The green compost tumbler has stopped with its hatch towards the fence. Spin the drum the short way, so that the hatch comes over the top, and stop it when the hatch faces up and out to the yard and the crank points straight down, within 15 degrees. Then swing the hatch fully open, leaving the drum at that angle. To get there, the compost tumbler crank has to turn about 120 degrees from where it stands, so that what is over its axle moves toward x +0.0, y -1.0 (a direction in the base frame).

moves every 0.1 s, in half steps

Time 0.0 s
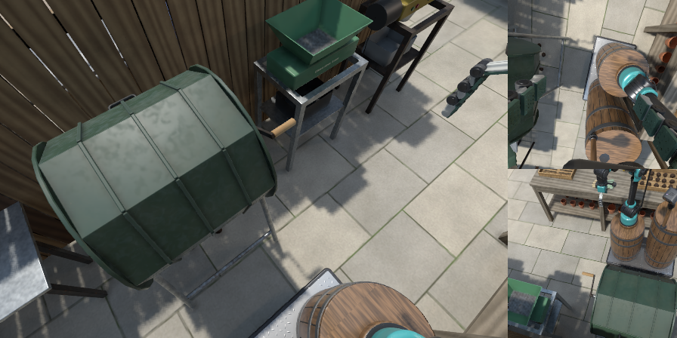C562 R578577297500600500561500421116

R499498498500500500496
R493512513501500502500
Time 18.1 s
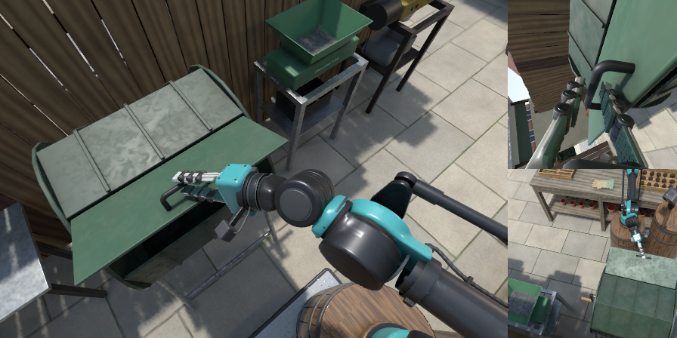C562 R462620303415543530530587460024

R543474478501498502518
R558472477505498504500
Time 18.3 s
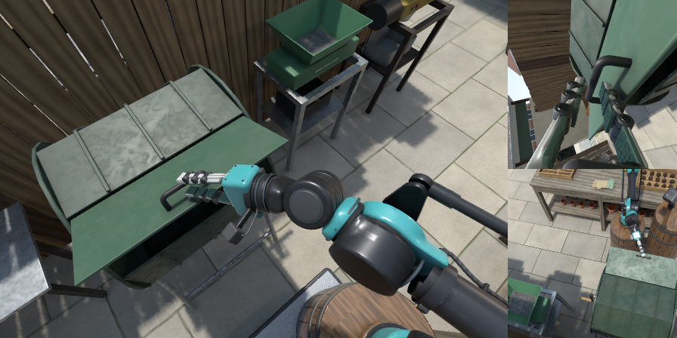C562 R466617300415543529530587461024

R565478482506500506500
R566492491507500505500
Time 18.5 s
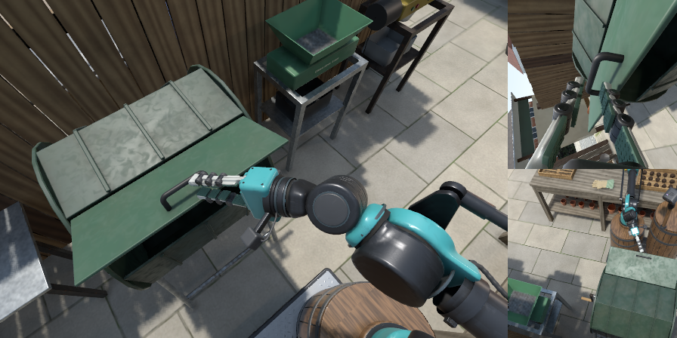C562 R471615299414541530529588462024

R562508500506500503500
R552522508505500504500
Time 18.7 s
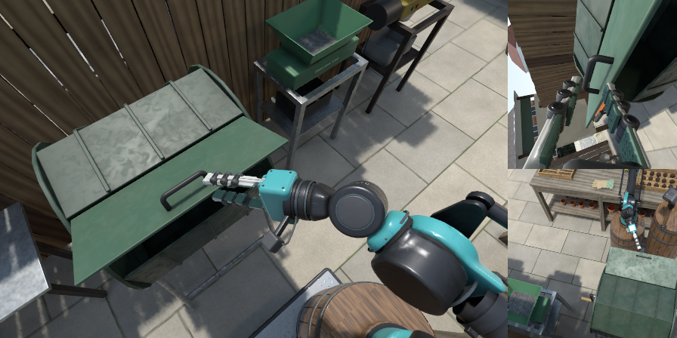C562 R480616298413538531527590465039

R541534516505502504500
R522540531504502503500
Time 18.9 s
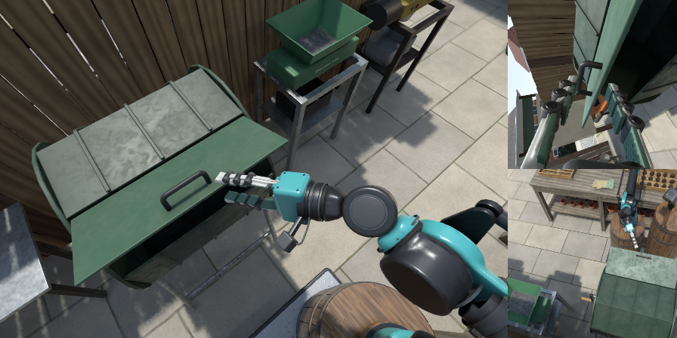C562 R485619300412536532525591466042

R501540543503500501495
R477536557
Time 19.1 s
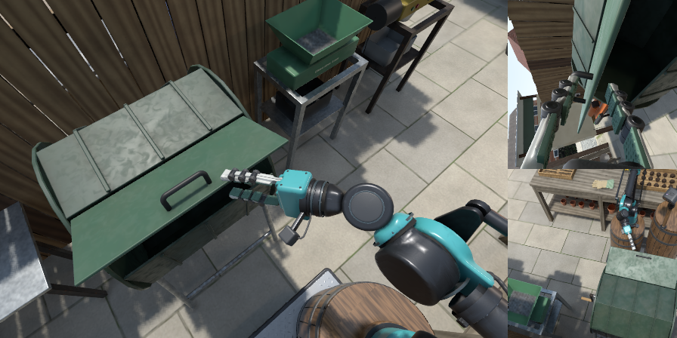C562 R486624305412535532524591468042

R462532560499500498488
R459528550
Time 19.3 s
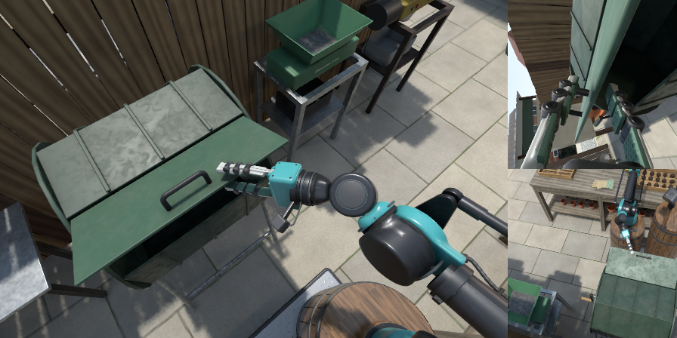C562 R481628311412535532525591467040

R467520535
R482510517
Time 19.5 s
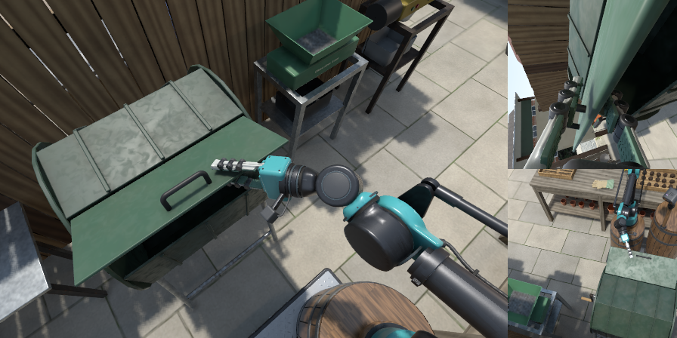C562 R478630315412536532525591467030

hold
hold
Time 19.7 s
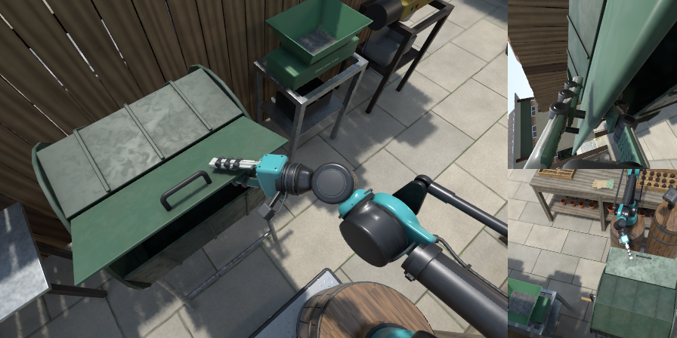C562 R477631317412536532525591467030

R501496497500500500470
hold
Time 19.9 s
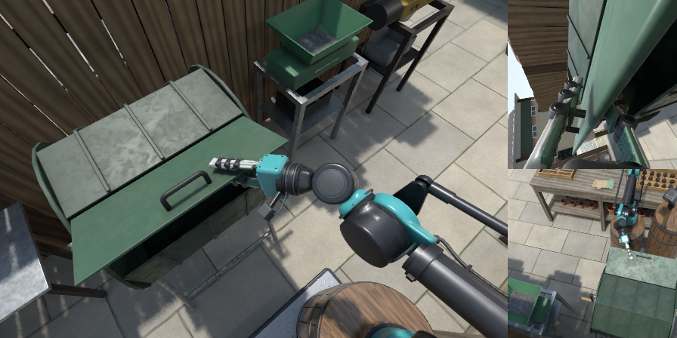C562 R477631316412536532525591467030

hold
hold
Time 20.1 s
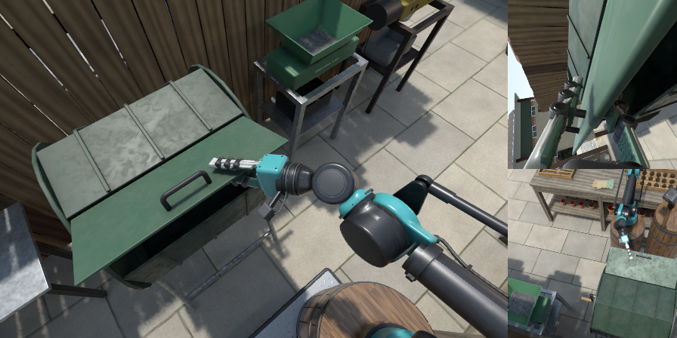C562 R477631316412536532525591467028

hold
hold
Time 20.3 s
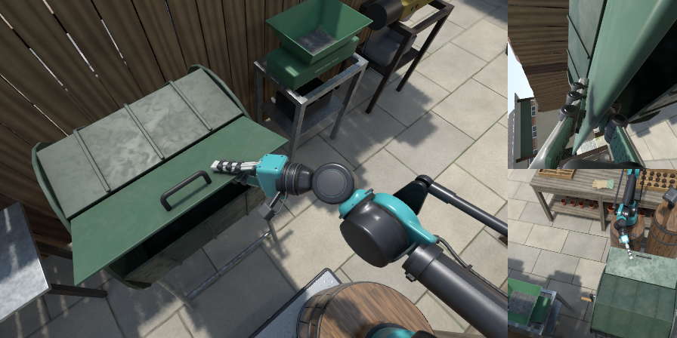C562 R477631316412536532525591467009

hold
hold
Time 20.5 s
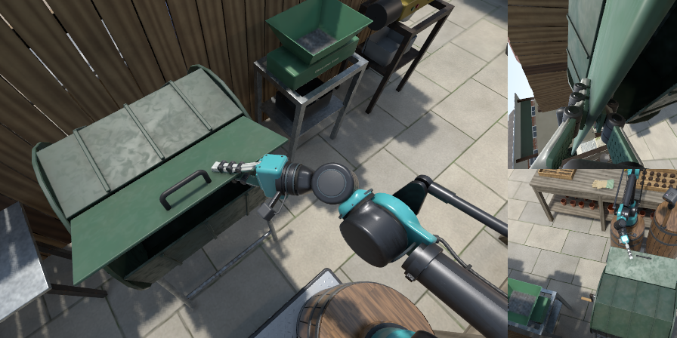C562 R477631316412536532525591467008

hold
hold
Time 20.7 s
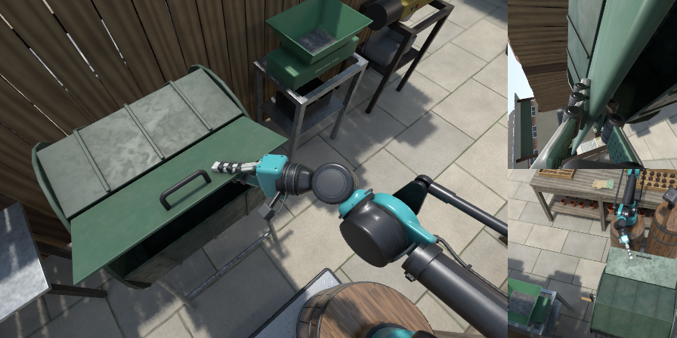C562 R477631316412536532525591467007

hold
R497486504494500494500
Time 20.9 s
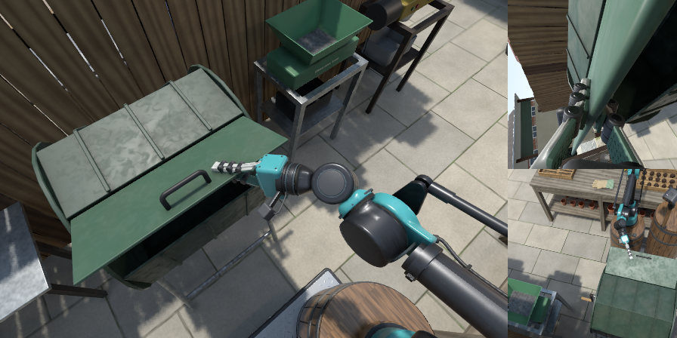C562 R477631316412537532526591466007

R495472507486500487500
R490462515479500482500
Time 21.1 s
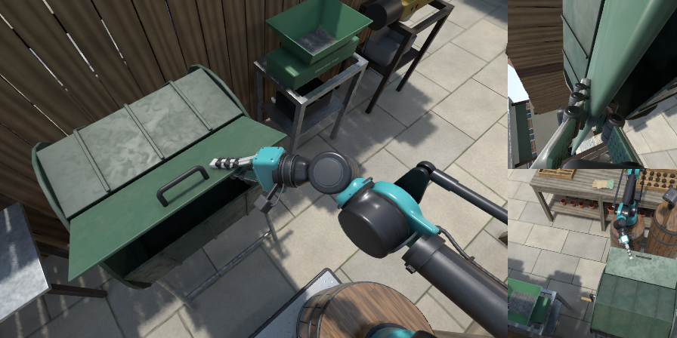C562 R476628318415544528531586460007

R487458518475500480500
R484456520473500481500
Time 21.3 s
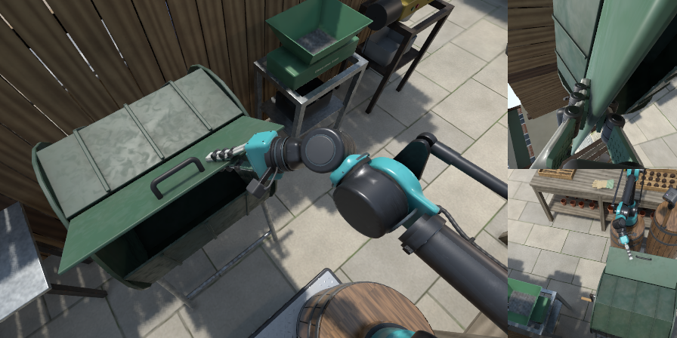C562 R474623320419554523538578451007

R481456524473500481500
R481458527472500479500
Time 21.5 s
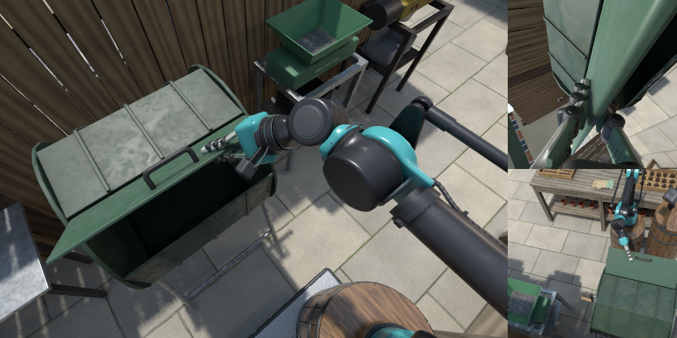C562 R472619323424563517545569443008

R479460528472500479500
R478464531473502481500
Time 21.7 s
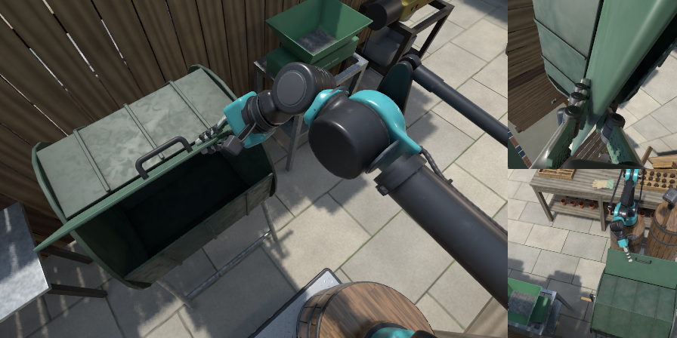C562 R470615326430571510550558436008

R476466531472502479500
R474468535470500480500
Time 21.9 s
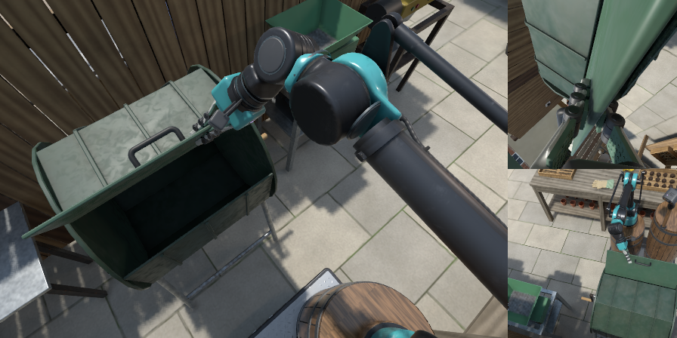C562 R467612330436577502554546430008

R472470536470500480500
R472474536473500481500
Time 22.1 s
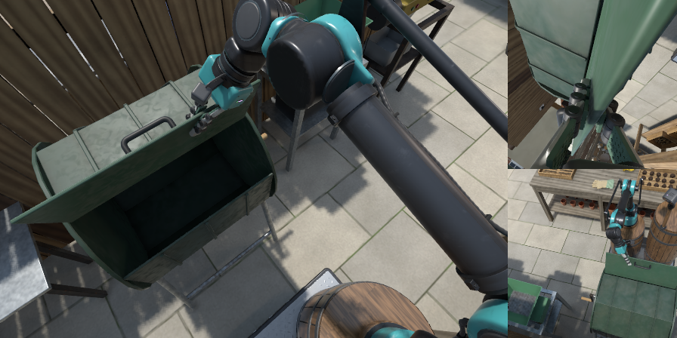C562 R463610334443582492558533425008

R474478535474500482500
R479482528478502485500
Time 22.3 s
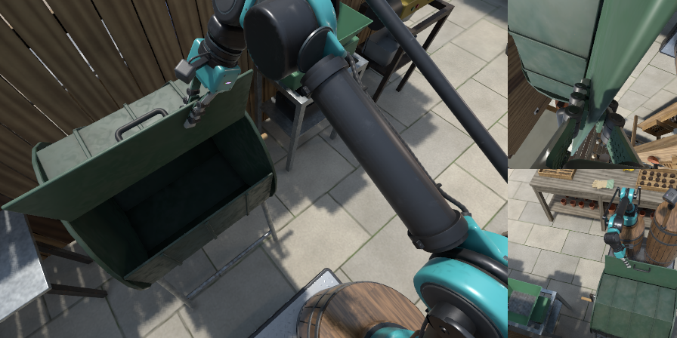C562 R460608338450585484560521423008

R486488519485502490500
R493492508491502496500
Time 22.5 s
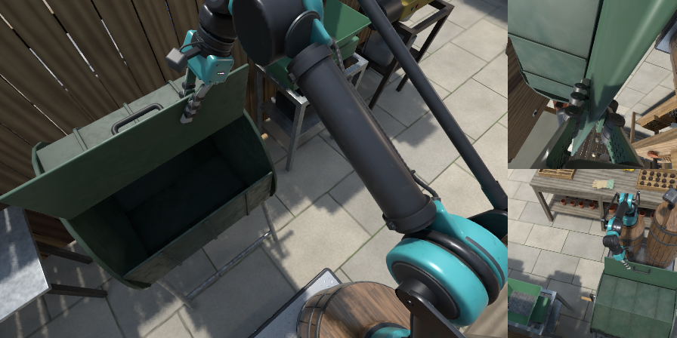C562 R459607340451585482560518422008

hold
hold
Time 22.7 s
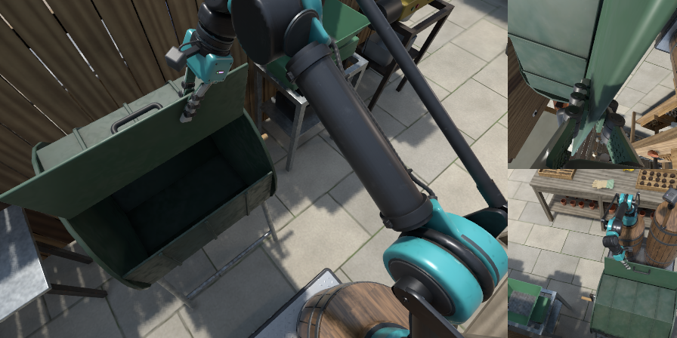C562 R459607340451585482560518422008

R502496499494500497533
hold
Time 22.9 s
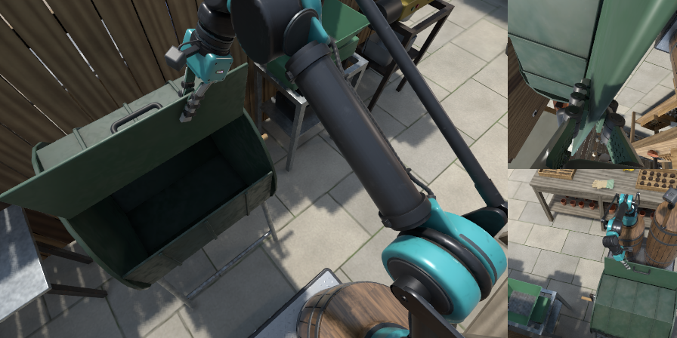C562 R459607340451586482560518422008

hold
hold
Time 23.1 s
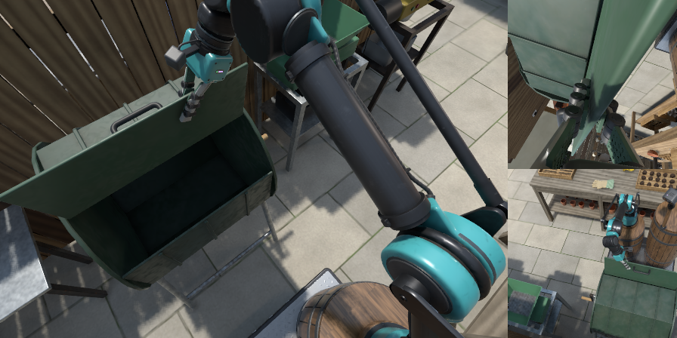C562 R459607340452586482560517422010

hold
hold
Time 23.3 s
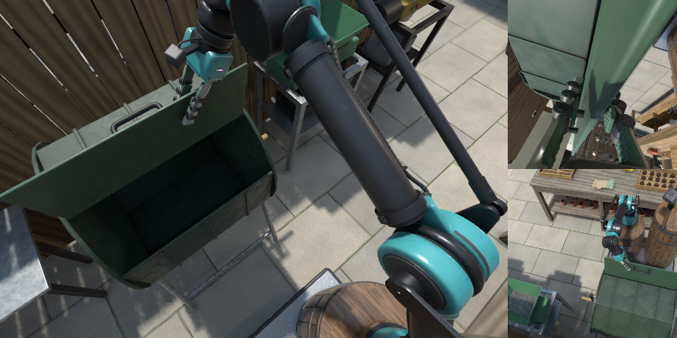C562 R459607340452586480560516422032

hold
hold
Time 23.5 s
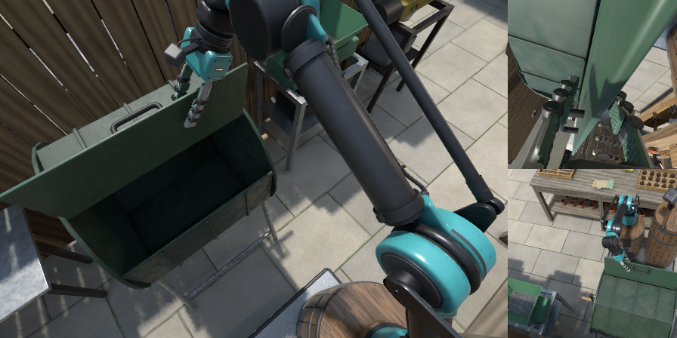C562 R459607340452586480560515422041

R503494498501500502504
R514476504507500505500
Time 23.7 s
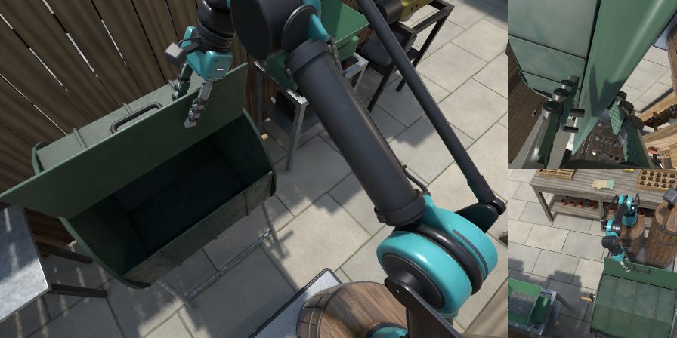C562 R460606340452585481560516422041

R525452509515500510500
R537434509520502516500
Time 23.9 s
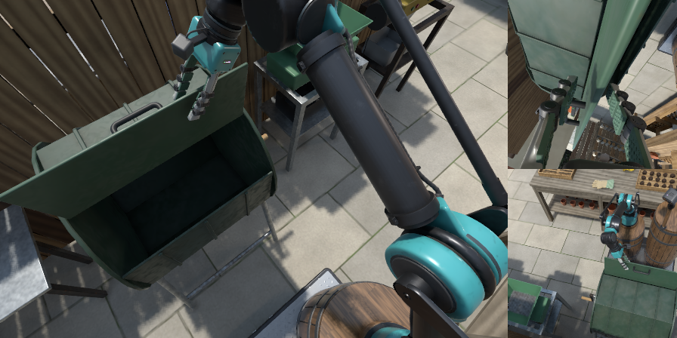C562 R463600342448584486559524423045

R547426506525502520507
R556426501528500521500
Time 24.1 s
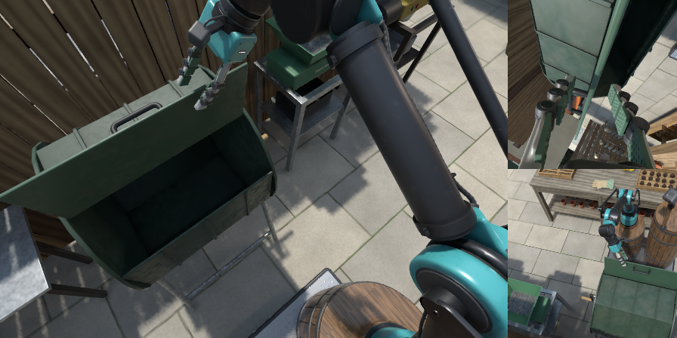C562 R468592343441581494557536426052

R562428495527500519514
R563432490523500517500
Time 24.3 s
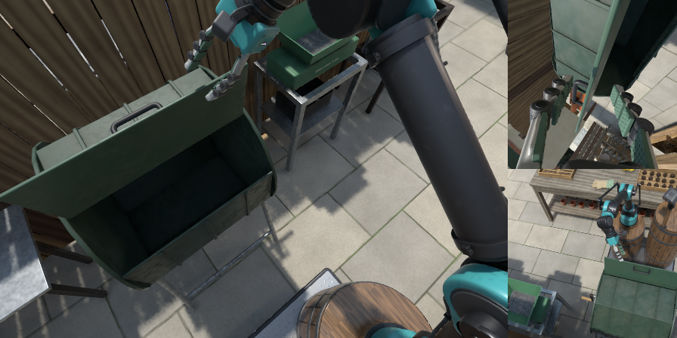C562 R475585342436577502554546430062

R563436486518500515513
R553448489511500508500
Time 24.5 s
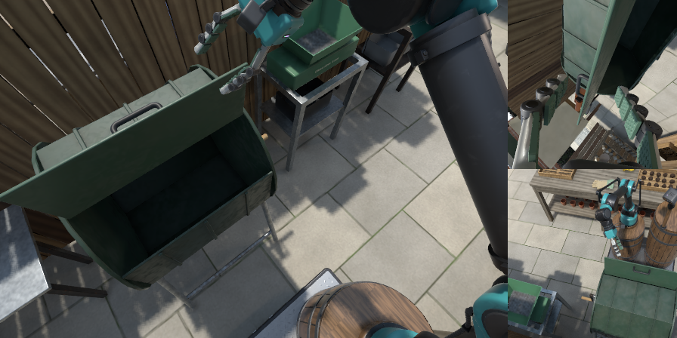C562 R482578341432573506551553433070

R537460493504500503500
R517478497
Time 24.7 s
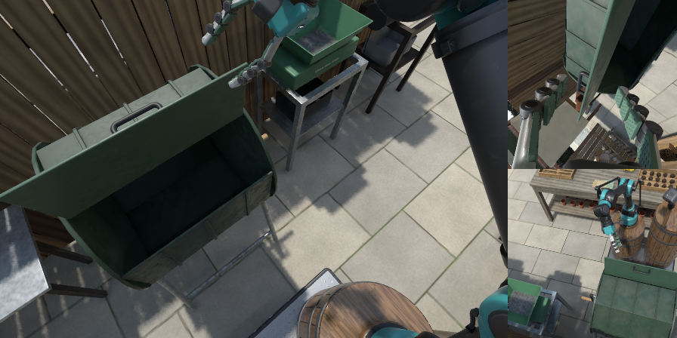C562 R485575341432573507551554433070

hold
R500498496
hold
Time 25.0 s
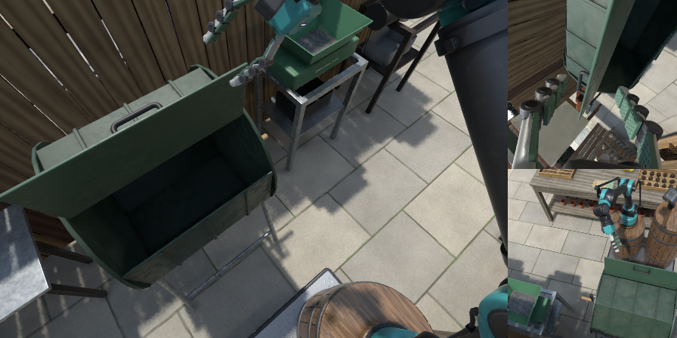C562 R485575341432573506551554433070

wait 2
R502496495
hold
